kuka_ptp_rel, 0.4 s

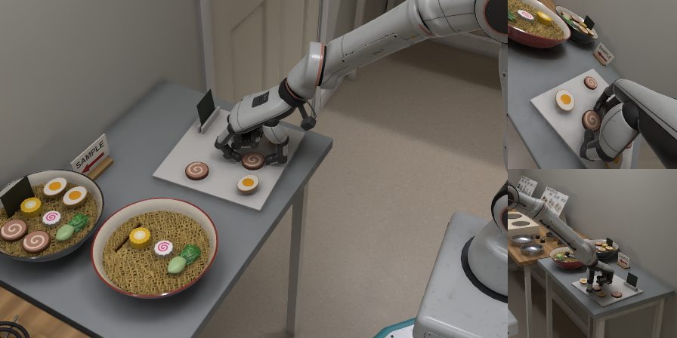R joints 15 15 119 49 27 -88, 622 -53 11, 1 -1 -100, 95 32 0, 28, tips 23 32 156, 23 101 157, 9 62 95, -14 57 85, -31 57 77. Torso joints 465. Camera 176 836 955, 32 -64 -70, -90 -44 -1

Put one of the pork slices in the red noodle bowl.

PTP_REL {A1 -0.27, A2 -2.42, A3 -0.22, A4 -4.67, A5 1.11, A6 5.77}
GRIP(24.4)
SET_middle({middle_x 0.0, middle_y 1.0, middle_z -0.6})
SET_ring({ring_x -0.4, ring_y 1.3, ring_z -1.3})
